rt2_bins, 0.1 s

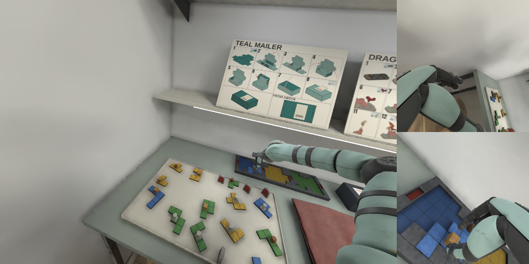R 456 -660 51, 3 3 -100, 66 -75 -1, 15, tips 13 19 105, 13 59 106, 6 35 59. L 164 295 115, 35 -92 15, -85 -24 47, 81, tips 13 10 103, 18 -89 104, 3 -90 105. Base. Head -33 18. Camera 193 -52 526, 71 -51 -49, -52 -84 12

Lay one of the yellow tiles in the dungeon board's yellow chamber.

0 132 139 131 127 129 142 204 128 128 128 128 128 128 128 128 128 128 128 128 128 128 128 0 128 128 128 128 128 128 128 128 128 128 128 128 128 128
